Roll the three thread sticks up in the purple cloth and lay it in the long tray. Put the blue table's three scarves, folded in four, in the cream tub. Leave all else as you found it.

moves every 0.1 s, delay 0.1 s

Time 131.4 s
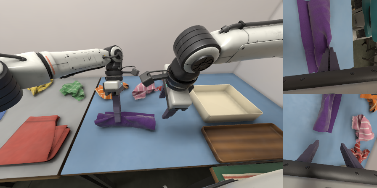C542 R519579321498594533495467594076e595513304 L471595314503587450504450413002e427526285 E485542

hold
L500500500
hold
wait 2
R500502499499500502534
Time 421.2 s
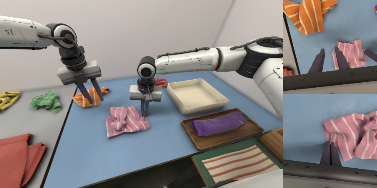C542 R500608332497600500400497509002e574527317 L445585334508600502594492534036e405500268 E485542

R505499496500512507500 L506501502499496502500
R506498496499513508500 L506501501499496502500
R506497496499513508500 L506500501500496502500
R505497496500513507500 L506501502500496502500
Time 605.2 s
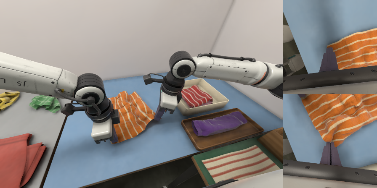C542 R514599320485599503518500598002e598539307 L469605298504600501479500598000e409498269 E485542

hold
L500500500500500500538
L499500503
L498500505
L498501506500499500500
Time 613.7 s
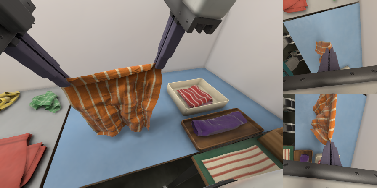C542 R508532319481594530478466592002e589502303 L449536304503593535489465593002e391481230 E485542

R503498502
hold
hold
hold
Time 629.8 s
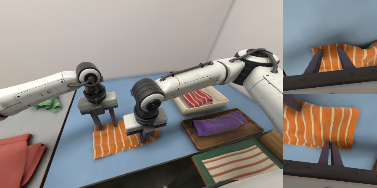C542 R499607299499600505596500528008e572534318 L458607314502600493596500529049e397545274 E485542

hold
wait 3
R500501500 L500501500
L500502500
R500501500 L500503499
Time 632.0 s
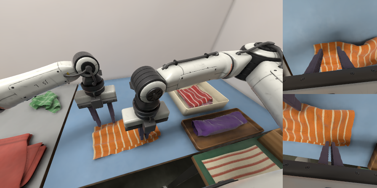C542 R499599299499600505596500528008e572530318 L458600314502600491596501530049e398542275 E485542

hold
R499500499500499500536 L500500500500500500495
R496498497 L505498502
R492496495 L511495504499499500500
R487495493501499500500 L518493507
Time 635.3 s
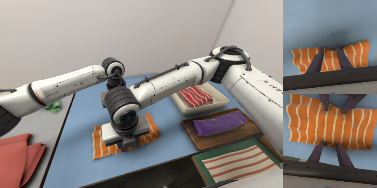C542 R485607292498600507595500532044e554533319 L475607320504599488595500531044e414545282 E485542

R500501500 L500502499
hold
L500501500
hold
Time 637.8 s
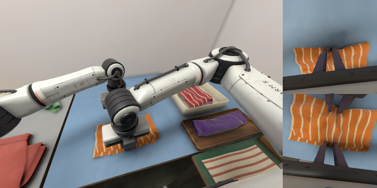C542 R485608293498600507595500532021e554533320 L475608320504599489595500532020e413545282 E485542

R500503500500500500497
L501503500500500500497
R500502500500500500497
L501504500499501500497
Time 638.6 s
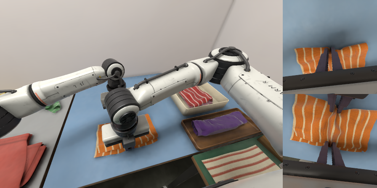C542 R485608292498600507595500531011e554533320 L475608320504599489595499532011e413545282 E485542

R501503500500500500497
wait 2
R500502500
L500504500
R500502500499500500497
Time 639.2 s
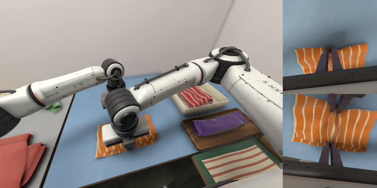C542 R485608293498600507595500531007e554533320 L475608320504599489595499532011e413545282 E485542

L500503500
hold
R501503500500500500500
hold
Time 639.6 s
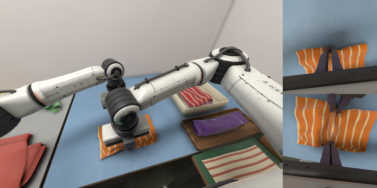C542 R485608293497600507595500531003e554533320 L475608320504599489595500532011e413545282 E485542

R500502500
hold
L500504500
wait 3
L500503500500500500494
L500503500500500500494
L500503500500500500494
hold
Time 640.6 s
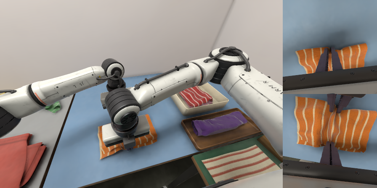C542 R485608293497600507595500531003e554533320 L476608320504599489595500532005e413545282 E485542

hold
hold
L500504499500500500490
hold
hold
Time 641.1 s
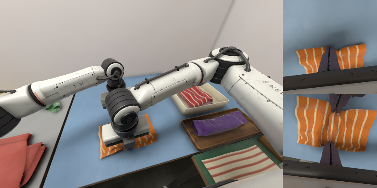C542 R485608293497600507595500531003e554533320 L476608320505599489595499532003e413545282 E485542

hold
R501498500 L499500499
R501493500500500500500 L499495499
R500487501501500500500 L500489500499500501500
R499482501 L500482500
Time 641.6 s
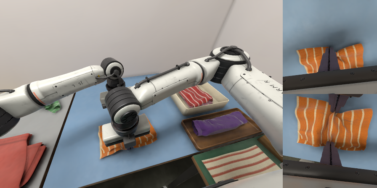C542 R485606292497600507595500531003e554532319 L475606320505599488595499532002e413545282 E485542

R500480500501500500500 L500480500499501500500
R500481500 L499481500
R500485501501500500500 L500485500
R500489501 L500490500
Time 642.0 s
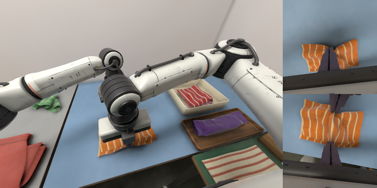C542 R485598293497600509595500531003e555528319 L475598320504599487595500531002e414541283 E485542

R500495500 L500495500
R500499500
hold
hold
R500494501500499500500 L500494501
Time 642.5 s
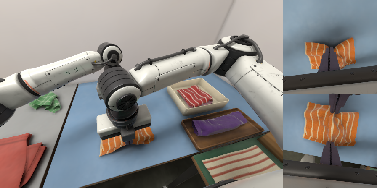C542 R485595293497600509595500531003e555526319 L475595320504599487595500531002e414539283 E485542

R500487502 L499487502499499500500
R500479504501499501500e501497499 L499479504499498500500e503480501
R499473505501498501500e504484497 L499472505500498500500e503473500
R500467505501497500500 L498465506500498500500e504473499
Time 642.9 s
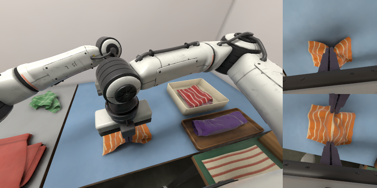C542 R485590294496599510595500533003e555525318 L475590321504599486595500532002e415535283 E485542

R499463506501497500500 L497463507500497500500e507470499
R500467509501496500500 L496466508500495500500e504471496
R501473512501493499500 L495473508501492500500e502474495
R502480515501489499500 L494480508501489499500e498482495
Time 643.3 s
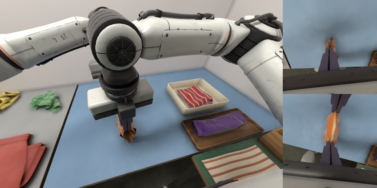C542 R485573297495599512592500539003e557515316 L473573324505599487592500539002e417519282 E485542

R503486517501487498500 L492485509501487498500
R503488517501487498500 L492488510501486498500
R503489517501487498500 L492489509501486498500
R503489518501486498500 L492489509501486498500
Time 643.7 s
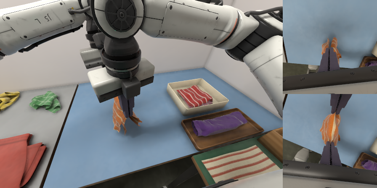C542 R486566305496599512583497556003e560514316 L470566328510599490582497556002e414516280 E485542

R503489518501486498500e505492497 L492489509501486498500
R503489518502486498500e507487495 L492489509501486498500
R503488518502486498500e505490496 L492489509501486498500
R502489519502487498500 L492489510501486498500
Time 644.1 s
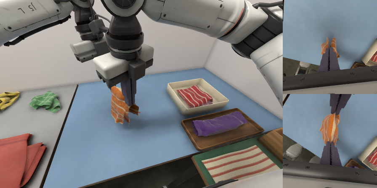C542 R487561313496599513568493573002e562511315 L467561332515599494568494573002e412514278 E485542

R502491519502487498500 L492491510502486498500
R502494521503486498500e503496498 L495493510503487498500
R502496523504486498500e505491496 L497495511504488498500
R501496524504487499500e503495498 L497497511504488498500
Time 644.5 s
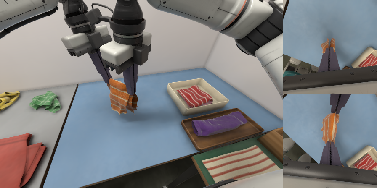C542 R488558322496599515551489585002e564509314 L464557337519598501551489585002e409513277 E485542

R500496524504487499500e502500500 L497497511504487498500
R501497524505486498500 L498497511505487498500
R502497524505486498500 L498497510505488499500
R501497524504487498500 L497497510504488498500
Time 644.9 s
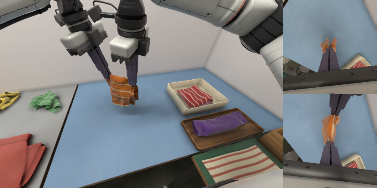C542 R488556333495598521532482593002e564509314 L463556342521597512533482592002e406512275 E485542

R501497525504487498500 L497497511504488498500
R500497524505486498500 L497497512504487498500
R501496524505486499500 L497496511505487498500e495501498
R501496524505487499500 L497496510505488498500
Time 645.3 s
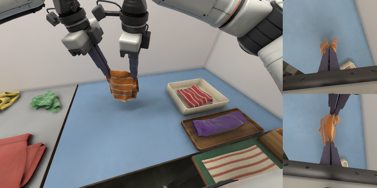C542 R489555342494597525514476596002e564510314 L461555346520596521517476596002e405511274 E485542

R500497524505487498500 L497497511504488498500
R499498526504487499500 L497497513504488499500
R498498528504486500500 L498498515505487500500
R497499530505486500500e499502501 L500499518505487501500
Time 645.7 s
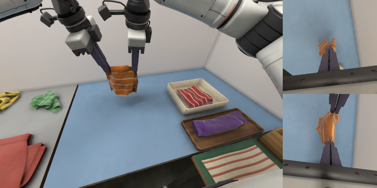C542 R489553353490595529494470595002e565512315 L460554351518593531498469595002e404511273 E485542

R495499532506487501500 L501500520505488502500
R494499534506487501500 L500500520504488502500
R494500533505486501500 L500500521505487502500
R494500533505486501500 L500500521505487502500
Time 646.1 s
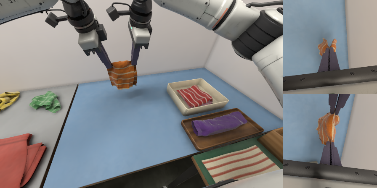C542 R487553368483593533474463589002e563514316 L460553360509591540480463591002e409510275 E485542

R494500533505487501500 L500500520505488502500
R494500533505487501500 L500499521505488502500
R494500533505487502500 L500500521505487502500
R494500533506487502500 L501500520505487503500
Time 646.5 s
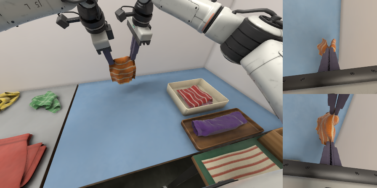C542 R484553382474590534457458580002e558517317 L460553369497588547465455582002e418509278 E485542

R494500532506486501500 L500500519505488503500
R494499529505488501500 L500499518504489502500
R495499526504490501500 L500500516503490501500
R496499520504492501500 L500500511503493501500
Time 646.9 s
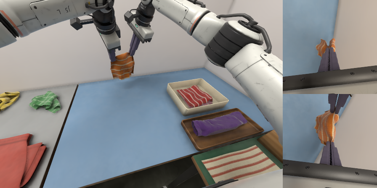C542 R481553396465587534443451567002e548519317 L460553378485585551452449571002e430509281 E485542

R498499513503495500500 L500500507503495501500
R499499507502498500500 L500499504
hold
L500500500
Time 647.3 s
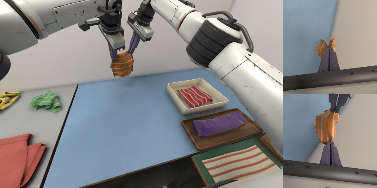C542 R480553402461586534438449559002e536517314 L460553381480583552447446565002e436511283 E485542

hold
hold
hold
hold
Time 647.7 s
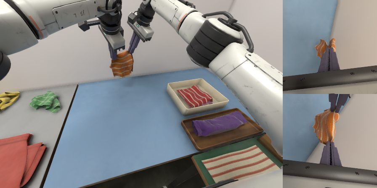C542 R480553402461586534438448559002e537517314 L460553381480583552447446565002e436511283 E485542

hold
B500500495
B500500483
B500500469
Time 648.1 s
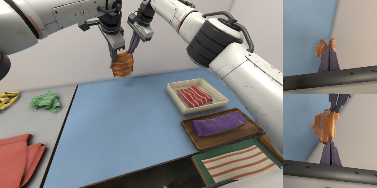C542 R480553402462586534438449559002e538517314 L460553381480583552447446565002e437511283 E485542

R503500500 L502500500 B500500456
L502500500500500501500 B500500446
B500500437
R501500500 B500500432
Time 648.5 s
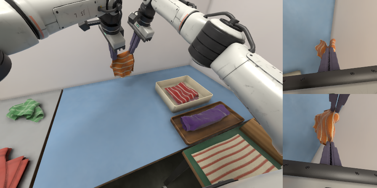C542 R481553402462586534438448560002e541518314 L460553381480583552447446566002e438511284 E485542

B500500429
L501499500 B500500429
R500500500 B500500432
L500500500 B500500437
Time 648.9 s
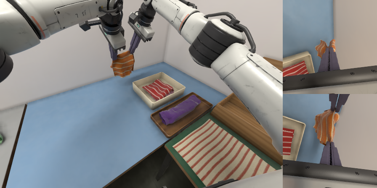C542 R481553403461586534438448559002e538518315 L460553381479583552447446565002e437511283 E485542

B500500446
R499500500 B500500456
L499500500 B500500469
R498499499 L498500500 B500500482
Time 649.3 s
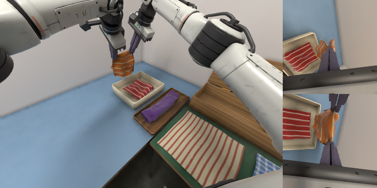C542 R481553403461586534438448559002e538518314 L460553381479583552447446565002e437511283 E485542

hold
R499500500500500499500 L498500500
hold
hold
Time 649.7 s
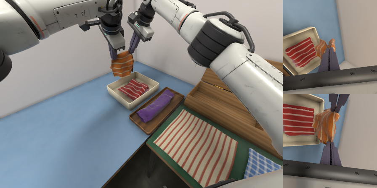C542 R480553402462586534438449559002e537517314 L460553381479583552447446565002e436511283 E485542

R500500500
hold
hold
hold
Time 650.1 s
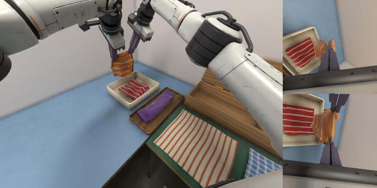C542 R480553402462586534438449559002e536517314 L460553381480583552447446565002e436511283 E485542

hold
hold
hold
hold
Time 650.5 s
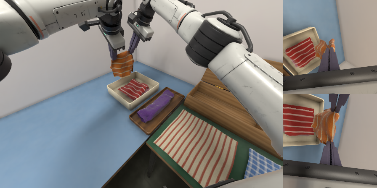C542 R480553402462586534438449559002e536517314 L460553381480583552447446565002e436511283 E485542

R499504501 L499504501
R498508503501500501500 L498508502500501501500
R498513504502500502500 L497513504500501502500
R498517505502500503500 L497517505500502502500
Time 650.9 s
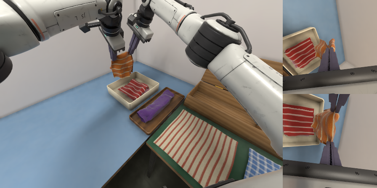C542 R480555403461585535438448559002e537519315 L459555382479583552448446566002e436511283 E485542

R497521505502500503500 L497521504500502502500
R496523504502500502500 L496522503500503503500
R500522501 L500522501498504502500
R504519497 L504519496497504500500
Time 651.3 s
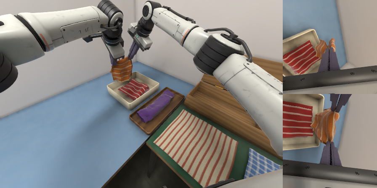C542 R478564405458583537440444557002e545526318 L458564384478582553452444567002e434515284 E485542

R510514491499500500500 L510514490496504498500
R515510485498500499500 L514510486494503497500
R518508483497500497500 L518508483494503496500
R518509483497500497500e525499499 L519508482494502495500
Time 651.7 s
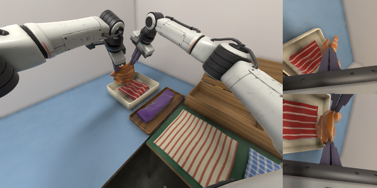C542 R482570401459583537440445558002e556531319 L462571380483586549455449573002e432518284 E485542

R517509482497500497500e523500499 L517509482495501495500
R518510482497500497500 L518510483495501496500
R518512483497500497500 L517512483495501496500
R517513484497500497500 L517513483496501496500
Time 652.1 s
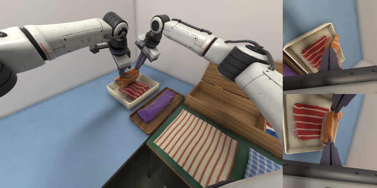C542 R490575393463587534438450560002e567532319 L470574372490590542453458578002e431518284 E485542

R516514485496500497500 L516515484497500497500
R516515485496500497500 L515515485497500497500
R514515487496499496500 L514515487497501497500
R511514489496499496500 L511513489497501497500
